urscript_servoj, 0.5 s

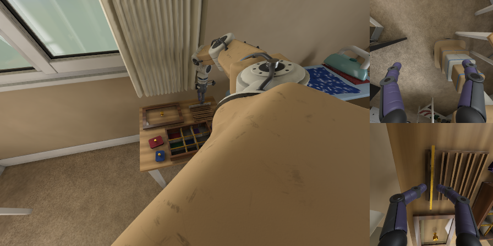R joints 74 62 -116 39 -59 27 -59, 296 -650 58, -5 5 -100, -69 72 7, 19, tips 0 -18 145, 0 18 146. L joints 125 45 -107 122 -84 24 -105, 330 290 320, 0 0 -100, 0 -100 0, 126, tips 0 75 146, 0 -74 147. Torso joints 554. Base. Head -58 54. Camera 57 -64 654, 31 -50 -81, -85 -53 0
servoj([1.2892, 1.0747, -2.0242, 0.6793, -1.0325, 0.4629, -1.0242]) # right
rq_move(216) # right
set_thumb([0.000, -0.018, 0.145]) # right
set_index([0.000, 0.018, 0.146]) # right
servoj([2.1838, 0.7775, -1.8701, 2.1307, -1.4611, 0.4264, -1.8281]) # left
rq_move(0) # left
set_thumb([0.000, 0.075, 0.146]) # left
set_index([0.000, -0.074, 0.147]) # left
set_torso([0.554])
set_base([0.000, 0.000, 0.0000])
set_head([-1.0123, 0.9369])

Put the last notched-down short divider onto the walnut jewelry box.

servoj([1.2372, 1.0463, -2.0241, 0.6390, -0.9868, 0.4958, -1.0160]) # right
rq_move(244) # right
set_thumb([0.000, -0.011, 0.145]) # right
set_index([0.000, 0.010, 0.146]) # right
set_base([0.000, 0.000, -0.0003])
set_head([-1.0109, 0.9368])
